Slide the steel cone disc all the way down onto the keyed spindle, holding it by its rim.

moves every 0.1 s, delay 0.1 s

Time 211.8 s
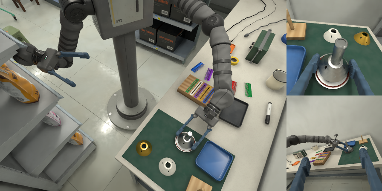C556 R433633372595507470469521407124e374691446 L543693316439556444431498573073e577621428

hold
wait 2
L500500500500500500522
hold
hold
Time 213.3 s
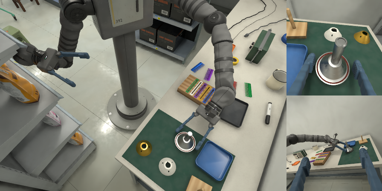C556 R433633372595507470469521407124e374691446 L545691318441558445431499573095e579617429

L525463523507501493500e521459518
L524464523507500493500e519463519
L521469519506500494500e514469516
L516476515505500495500e509476512
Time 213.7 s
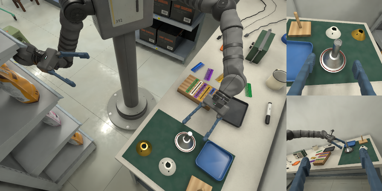C556 R433633372595507470469521407124e374691446 L553680325445566449431499573095e586604435

L511484510504501496500e505484507
L506491506
hold
L501498501501500500500
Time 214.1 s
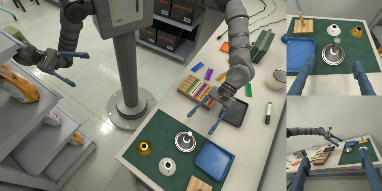C556 R433633372595507470469521407124e374691446 L557674329448571452431499573095e589597438

hold
L500500500
hold
hold
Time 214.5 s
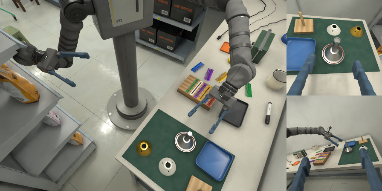C556 R433633372595507470469521407124e374691446 L557673329448571453431499573095e589597438

hold
hold
hold
hold
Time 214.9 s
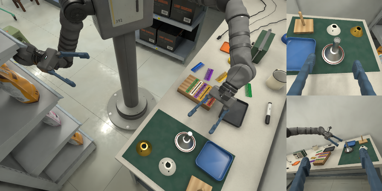C556 R433633372595507470469521407124e374691446 L557673329448571453431499573095e589597438

hold
hold
hold
hold
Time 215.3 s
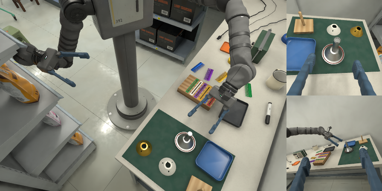C556 R433633372595507470469521407124e374691446 L557673329448571453431499573095e589597438

done
